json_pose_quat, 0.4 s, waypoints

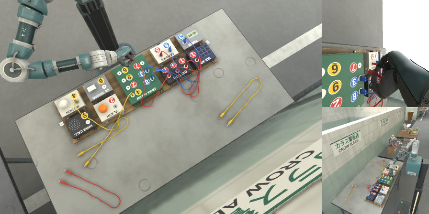R 370 28 130, 45 39 -80, -66 75 0, 0, tips 19 35 106, 19 56 108, 7 45 63, -10 43 56, -22 42 51. Base. Camera 875 -108 1187, -20 12 -97, 52 86 0
{"arm": {"position": [0.370, 0.028, 0.130], "rotation": [0.294, -0.337, 0.888, 0.110], "gripper": 0.000, "thumb": [0.019, 0.035, 0.106], "index": [0.019, 0.056, 0.108], "middle": [0.007, 0.045, 0.063], "ring": [-0.010, 0.043, 0.056], "little": [-0.022, 0.042, 0.051]}, "base": [0.000, 0.000, 0.000]}

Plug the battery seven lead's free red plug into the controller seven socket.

{"arm": {"position": [0.369, 0.030, 0.129], "rotation": [0.294, -0.338, 0.887, 0.109], "thumb": [0.020, 0.043, 0.103], "index": [0.020, 0.049, 0.104], "little": [-0.021, 0.041, 0.051]}}
